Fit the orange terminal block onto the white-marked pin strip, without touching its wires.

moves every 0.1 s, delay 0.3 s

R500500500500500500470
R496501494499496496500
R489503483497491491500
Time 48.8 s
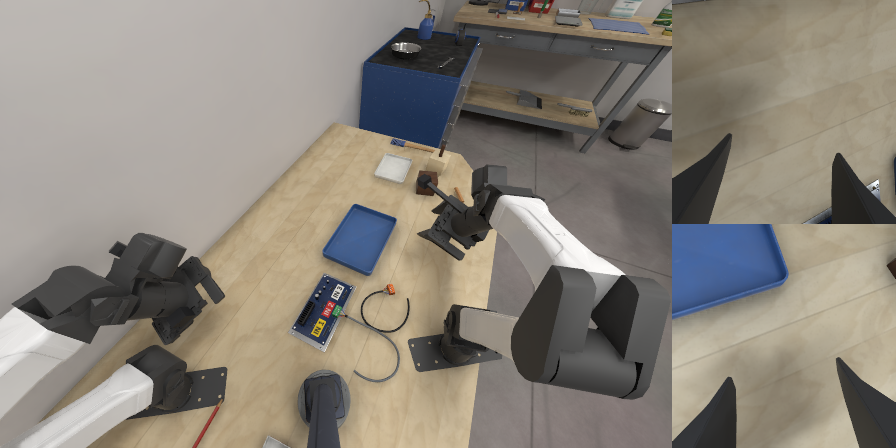C549 R558634366487589543550468581075 L424629322504591542577470556075

R481504472495484486500
R474506464493479482500
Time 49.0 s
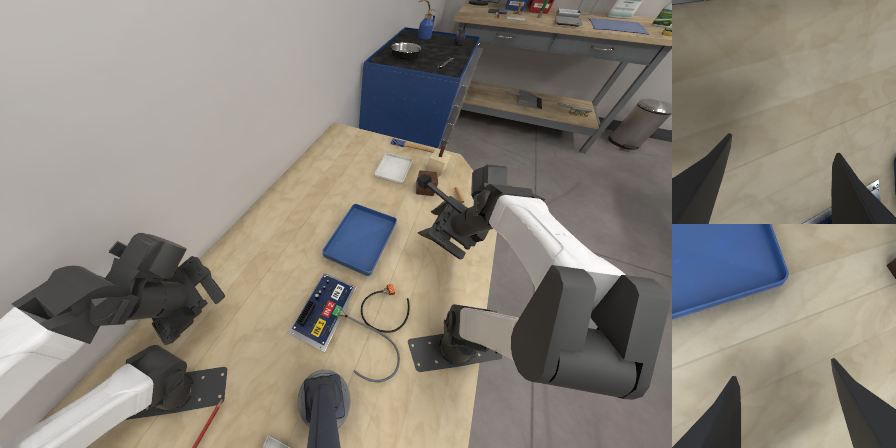C549 R558634366487589543550468581057 L424629322504591542577470556075

R472507460492477480500
R472506459491476480500
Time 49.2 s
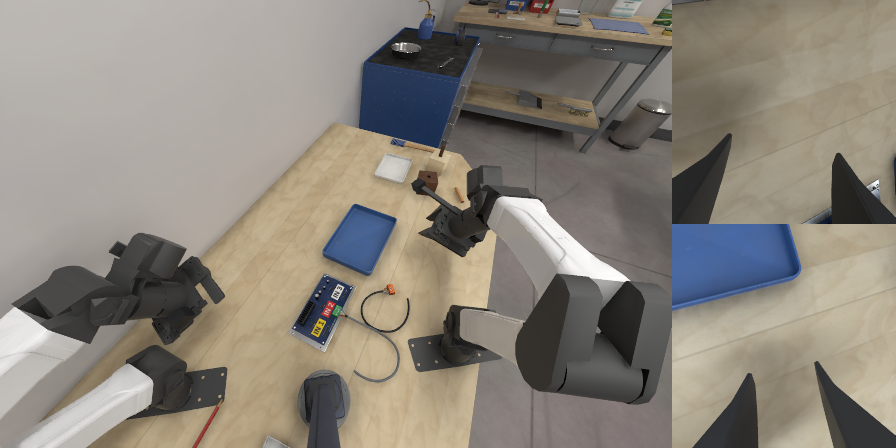C549 R556635364490591541544467583045 L424629322504591542577470556075

R473506460490476480500
R472508460489476481500
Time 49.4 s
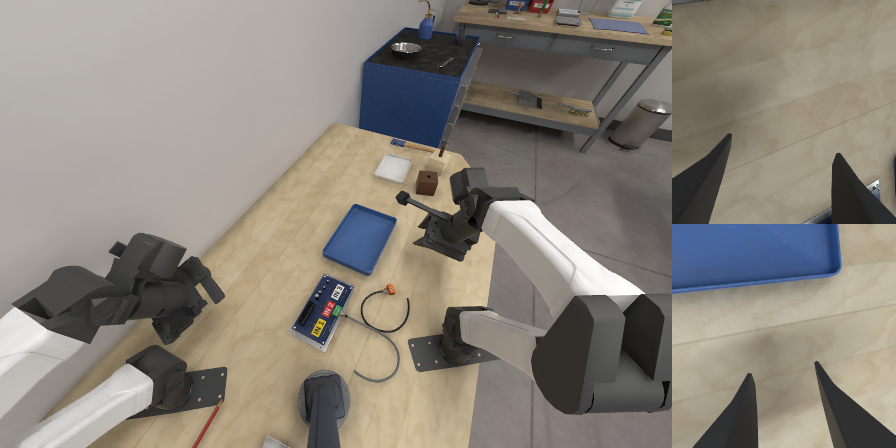C549 R550636355496594534524468591045 L424629322504591542577470556075

R474514460488476482500
R477519461487476483500
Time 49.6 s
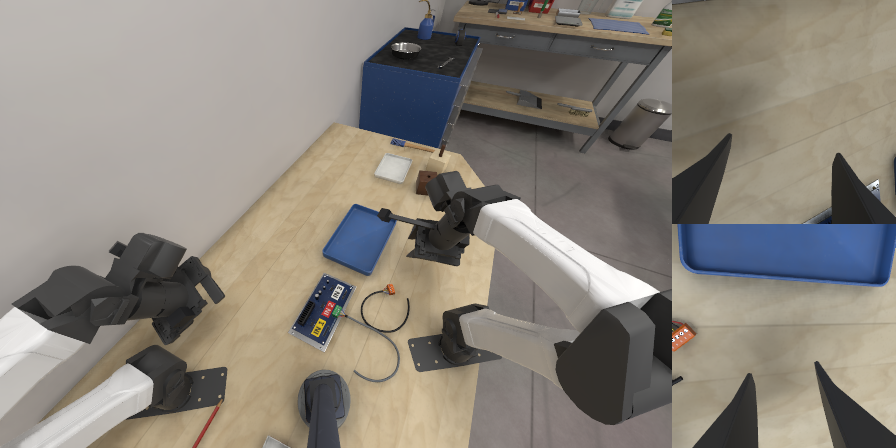C549 R544638347503596528505472596045 L424629322504591542577470556075

R484522470488479486500
R493520483491486490500
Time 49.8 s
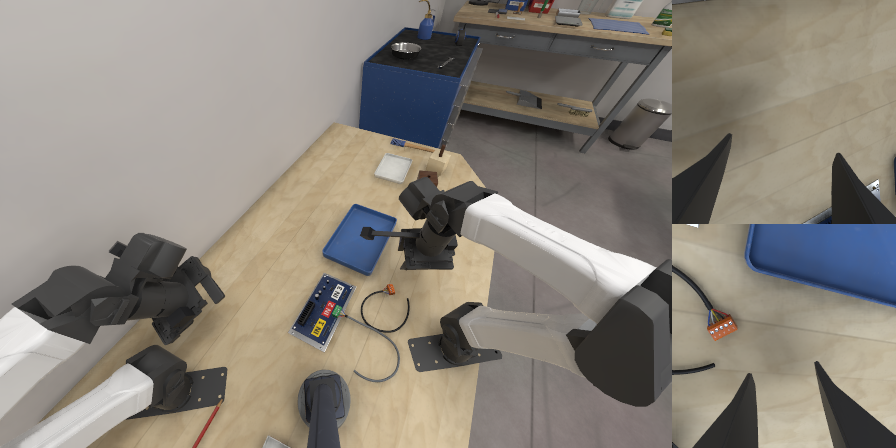C549 R539639340511597522486479597045 L424629322504591542577470556075

R500516493494492494500
R503512498
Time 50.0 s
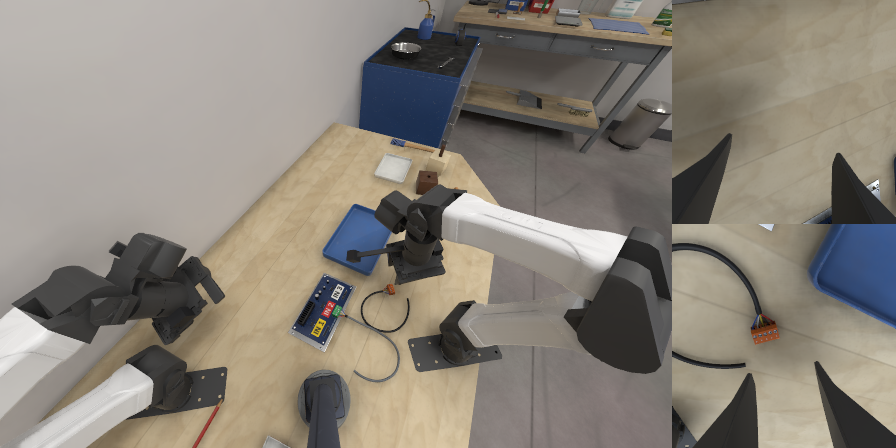C549 R536643334517597517471488595045 L424629322504591542577470556075

hold
R502504500
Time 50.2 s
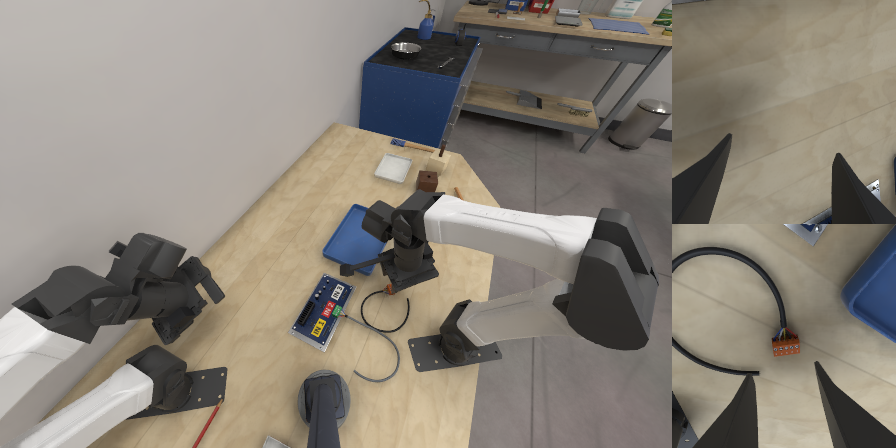C549 R534647330522597512460498591045 L424629322504591542577470556075

hold
hold
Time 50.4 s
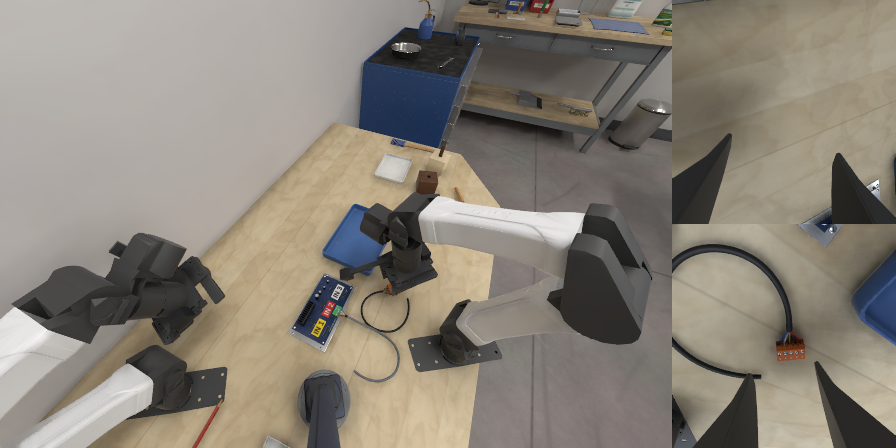C549 R534649329523597511458500591045 L424629322504591542577470556075

R501502501
R502506504501500497500
